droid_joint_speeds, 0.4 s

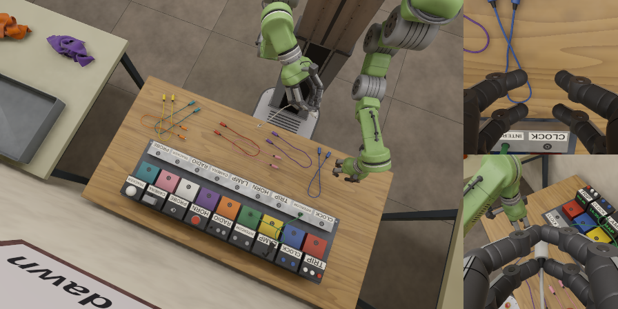R joints -11 -30 96 94 103 -150 136, 401 22 505, 38 69 -62, 87 -49 0, 0, tips 18 -4 146, 18 5 146, -18 10 145, -18 -9 145. L joints 13 -27 74 66 61 -149 -42, 442 279 163, -1 0 -100, 0 100 0, 24, tips 18 20 147, 18 -20 147, -18 -20 147, -18 20 147. Torso joints 783. Base. Camera 801 -62 1237, -23 -10 -97, -39 92 0

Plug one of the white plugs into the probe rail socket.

[-0.02, 0.04, -0.02, -0.03, -0.02, 0.01, -0.01, 1.00, 0.000, 0.000, 0.000, 0.000, 0.000, 0.000, 0.000, 0.000, 0.000, 0.000, 0.000, 0.000, 0.01, 0.03, -0.02, -0.02, 0.00, 0.01, -0.01, 0.81, 0.000, 0.000, 0.000, 0.000, 0.000, 0.000, 0.000, 0.000, 0.000, 0.000, 0.000, 0.000, 0.000, -0.002, -0.001, 0.000]
